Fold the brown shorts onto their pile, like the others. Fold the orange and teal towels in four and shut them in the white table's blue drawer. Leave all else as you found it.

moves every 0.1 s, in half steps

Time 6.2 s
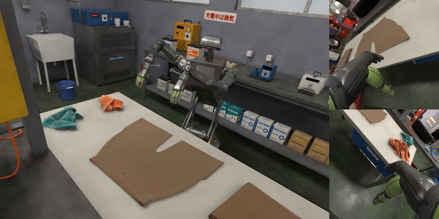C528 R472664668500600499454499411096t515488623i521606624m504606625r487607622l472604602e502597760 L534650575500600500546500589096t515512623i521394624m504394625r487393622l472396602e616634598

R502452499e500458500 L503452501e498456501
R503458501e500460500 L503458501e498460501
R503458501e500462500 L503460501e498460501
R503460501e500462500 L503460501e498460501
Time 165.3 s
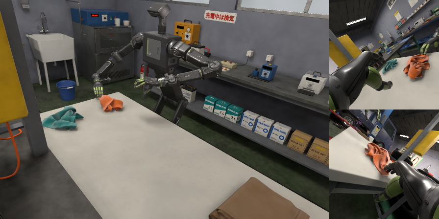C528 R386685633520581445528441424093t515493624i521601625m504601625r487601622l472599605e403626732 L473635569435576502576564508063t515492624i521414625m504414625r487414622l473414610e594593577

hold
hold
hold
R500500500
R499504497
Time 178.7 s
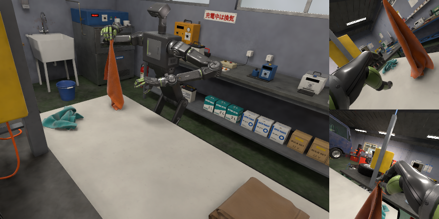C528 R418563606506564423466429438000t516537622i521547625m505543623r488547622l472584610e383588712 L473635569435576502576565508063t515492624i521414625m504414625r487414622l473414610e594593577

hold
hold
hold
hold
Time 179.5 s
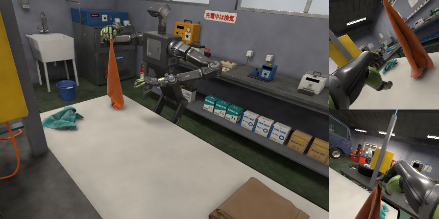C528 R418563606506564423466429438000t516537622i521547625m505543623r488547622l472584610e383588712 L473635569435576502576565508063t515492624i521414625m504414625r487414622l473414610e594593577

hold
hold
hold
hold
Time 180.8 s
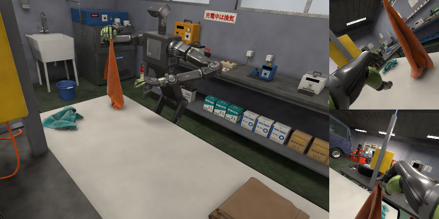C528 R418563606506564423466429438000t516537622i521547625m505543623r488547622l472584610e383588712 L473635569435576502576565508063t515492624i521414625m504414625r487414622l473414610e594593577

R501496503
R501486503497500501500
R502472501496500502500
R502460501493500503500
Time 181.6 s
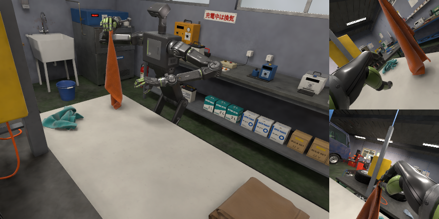C528 R418547605503556417470422446000t516537622i521547625m505543623r488547622l472584610e382583707 L473635569435576502576564508063t515492624i521414625m504414625r487414622l473414610e594593577

R503440499490500505500e500470486
R503442499490500505500
R502446501490500505500
R500456500491500504500
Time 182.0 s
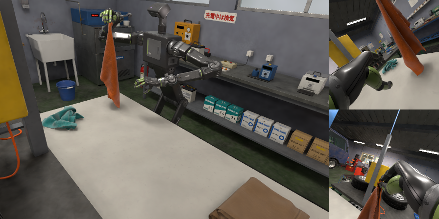C528 R418535604501550414473417451000t516537622i521547625m505543623r488547622l472584610e382577704 L473635569435576502576565508063t515492624i521414625m504414625r487414622l473414610e594593577

R500466500493500503500
R501482503496502502500
hold
hold
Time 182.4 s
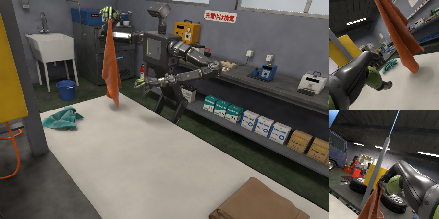C528 R418532603499548413474415453000t516537622i521547625m505543623r488547622l472584610e382575702 L473635569435576502576565508063t515492624i521414625m504414625r487414622l473414610e594593577

hold
R501498503
hold
hold
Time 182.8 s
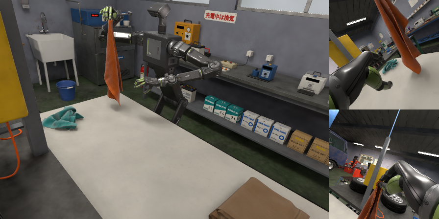C528 R418532603499548413474415453000t516537622i521547625m505543623r488547622l472584610e382575702 L473635569435576502576565508063t515492624i521414625m504414625r487414622l473414610e594593577

hold
hold
hold
hold
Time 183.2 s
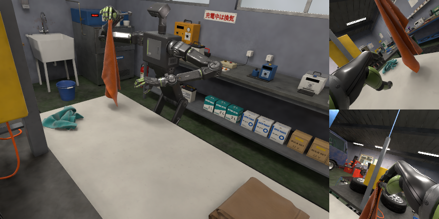C528 R418532603499548413474415453000t516537622i521547625m505543623r488547622l472584610e382575702 L473635569435576502576565508063t515492624i521414625m504414625r487414622l473414610e594593577

hold
hold
hold
hold
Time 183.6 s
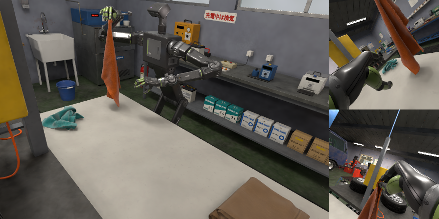C528 R418532603499548413474415453000t516537622i521547625m505543623r488547622l472584610e382575702 L473635569435576502576565508063t515492624i521414625m504414625r487414622l473414610e594593577

hold
hold
hold
hold
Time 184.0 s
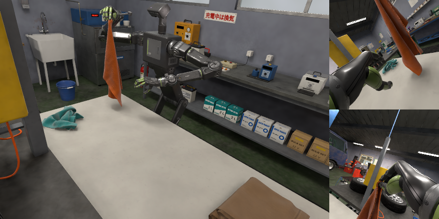C528 R418532603499548413474415453000t516537622i521547625m505543623r488547622l472584610e382575702 L473635569435576502576565508063t515492624i521414625m504414625r487414622l473414610e594593577

hold
hold
hold
hold
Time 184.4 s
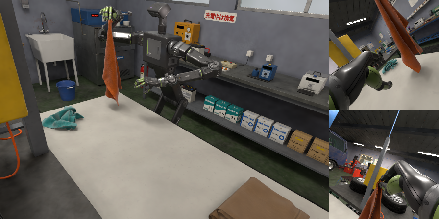C528 R418532603499548413474415453000t516537622i521547625m505543623r488547622l472584610e382575702 L473635569435576502576565508063t515492624i521414625m504414625r487414622l473414610e594593577

hold
hold
hold
hold
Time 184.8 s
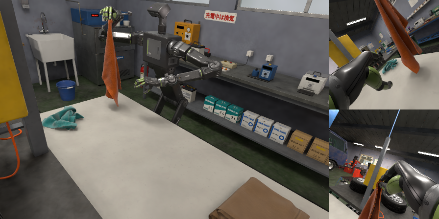C528 R418532603499548413474415453000t516537622i521547625m505543623r488547622l472584610e382575702 L473635569435576502576565508063t515492624i521414625m504414625r487414622l473414610e594593577

hold
hold
hold
hold
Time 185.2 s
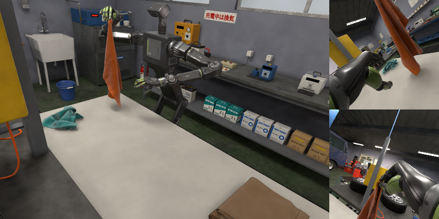C528 R418532603499548413474415453000t516537622i521547625m505543623r488547622l472584610e382575702 L473635569435576502576565508063t515492624i521414625m504414625r487414622l473414610e594593577

hold
hold
hold
hold
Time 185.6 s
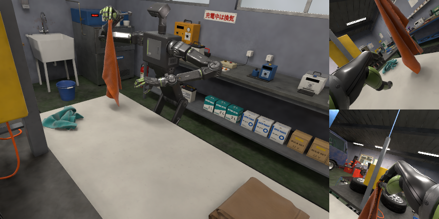C528 R418532603499548413474415453000t516537622i521547625m505543623r488547622l472584610e382575702 L473635569435576502576565508063t515492624i521414625m504414625r487414622l473414610e594593577

hold
hold
hold
hold
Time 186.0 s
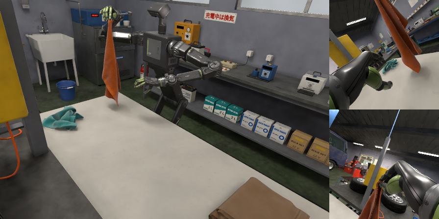C528 R418532603499548413474415453000t516537622i521547625m505543623r488547622l472584610e382575702 L473635569435576502576565508063t515492624i521414625m504414625r487414622l473414610e594593577

hold
hold
hold
hold
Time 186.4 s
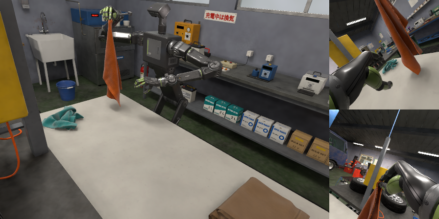C528 R418532603499548413474415453000t516537622i521547625m505543623r488547622l472584610e382575702 L473635569435576502576565508063t515492624i521414625m504414625r487414622l473414610e594593577

hold
hold
hold
hold
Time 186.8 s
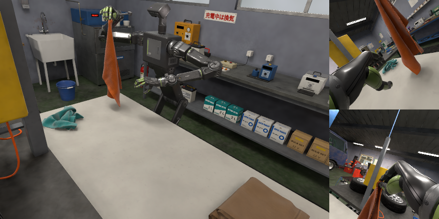C528 R418532603499548413474415453000t516537622i521547625m505543623r488547622l472584610e382575702 L473635569435576502576565508063t515492624i521414625m504414625r487414622l473414610e594593577

hold
hold
hold
hold
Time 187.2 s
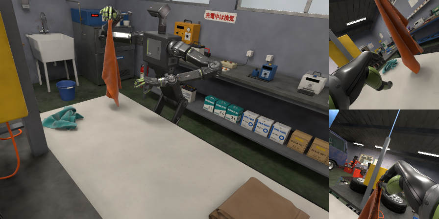C528 R418532603499548413474415453000t516537622i521547625m505543623r488547622l472584610e382575702 L473635569435576502576565508063t515492624i521414625m504414625r487414622l473414610e594593577

hold
hold
hold
hold
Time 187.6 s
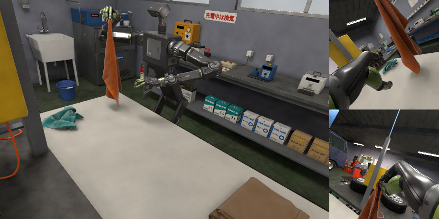C528 R418532603499548413474415453000t516537622i521547625m505543623r488547622l472584610e382575702 L473635569435576502576565508063t515492624i521414625m504414625r487414622l473414610e594593577

hold
hold
hold
hold
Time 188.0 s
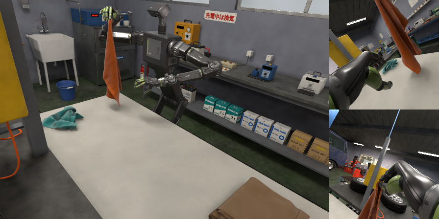C528 R418532603499548413474415453000t516537622i521547625m505543623r488547622l472584610e382575702 L473635569435576502576565508063t515492624i521414625m504414625r487414622l473414610e594593577

hold
hold
hold
hold
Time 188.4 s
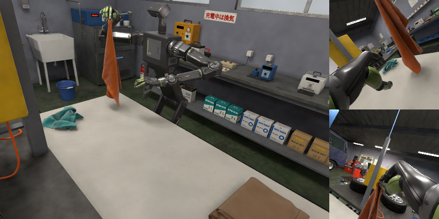C528 R418532603499548413474415453000t516537622i521547625m505543623r488547622l472584610e382575702 L473635569435576502576565508063t515492624i521414625m504414625r487414622l473414610e594593577

hold
hold
hold
hold
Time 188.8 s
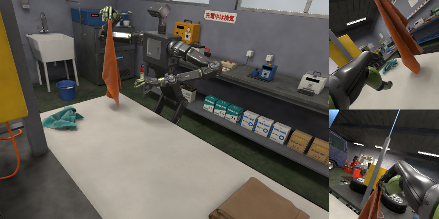C528 R418532603499548413474415453000t516537622i521547625m505543623r488547622l472584610e382575702 L473635569435576502576565508063t515492624i521414625m504414625r487414622l473414610e594593577

hold
hold
hold
hold
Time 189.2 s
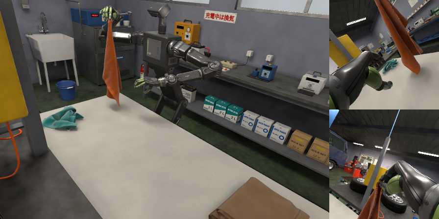C528 R418532603499548413474415453000t516537622i521547625m505543623r488547622l472584610e382575702 L473635569435576502576565508063t515492624i521414625m504414625r487414622l473414610e594593577

hold
hold
hold
hold
hold
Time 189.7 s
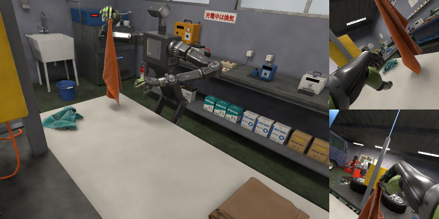C528 R418532603499548413474415453000t516537622i521547625m505543623r488547622l472584610e382575702 L473635569435576502576565508063t515492624i521414625m504414625r487414622l473414610e594593577

hold
hold
hold
hold
